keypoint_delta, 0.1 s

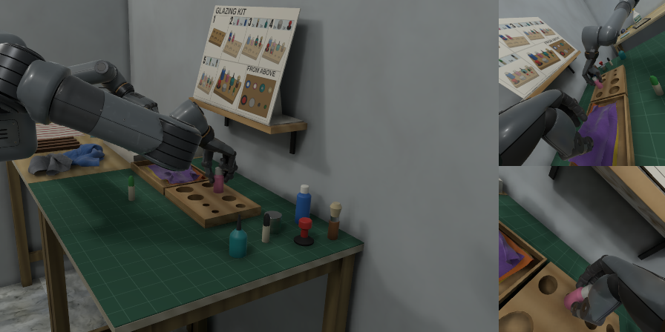R -69 462 1265, 2 100 -2, 82 0 57, 23, tips 17 25 123, 25 65 124, 6 65 124, -14 43 57. L -313 384 1460, 24 97 -9, -91 25 34, 28, tips 17 -24 123, 26 -69 125, 6 -69 124, -13 -40 66. Base. Camera 531, 1 32 95, 100 -5 0

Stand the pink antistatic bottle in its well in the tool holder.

R500501500504500503496500498t500499500i500501500m500501500r500500500 L500500500505499498497501501t500500500i500500500m500500500r500500500
